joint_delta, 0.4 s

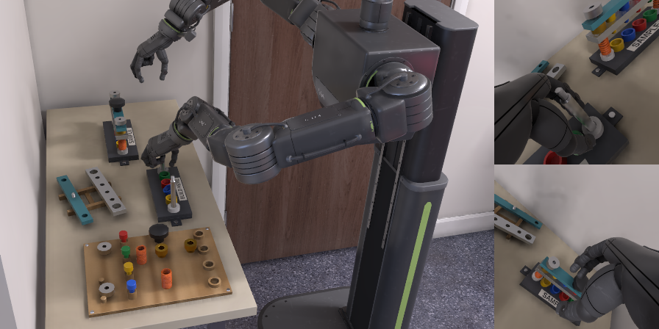R joints 127 75 -125 121 -110 61 -128, 494 -310 214, 0 0 -100, 100 0 0, 40, tips 13 13 104, 20 66 105, 5 66 105, -9 34 55, -18 32 50. L joints 74 2 -99 86 38 -60 89, 494 -167 42, -6 -23 -97, -97 26 0, 33, tips 13 -17 104, 20 -63 106, 5 -63 105, -8 -34 54, -18 -33 49. Torso joints 705. Base. Camera 666 1125 856, -25 -81 -53, -96 27 4

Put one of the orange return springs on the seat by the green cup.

R500499500500500500501501t500500500i500500500m500500500r500500500l501500500 L582438513488578353436498t500499500i500501499m500502500r500500501l500500501 B500500500
